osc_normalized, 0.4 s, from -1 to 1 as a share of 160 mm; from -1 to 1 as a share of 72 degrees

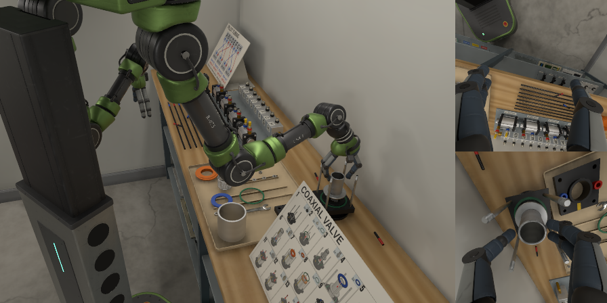R 580 -455 1012, -2 2 -100, -64 77 2, 51, tips 0 -34 145, 12 33 146, -12 35 147. L 414 320 1092, 0 0 -100, 42 91 0, 126, tips 0 75 145, 12 -74 147, -12 -74 147. Base. Camera -461 -785 1780, 66 51 -55, 61 -79 1

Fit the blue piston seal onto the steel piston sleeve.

[-0.048, 0.173, 0.483, -0.032, -0.135, -0.235, -0.43, 0.000, -0.078, 0.001, 0.000, 0.071, 0.003, 0.000, 0.068, 0.000, 0.000, 0.000, 0.000, 0.000, 0.000, 0.000, -1.00, 0.000, 0.000, 0.000, 0.000, 0.000, 0.000, 0.000, 0.000, 0.000, 0.000, 0.000, 0.000]
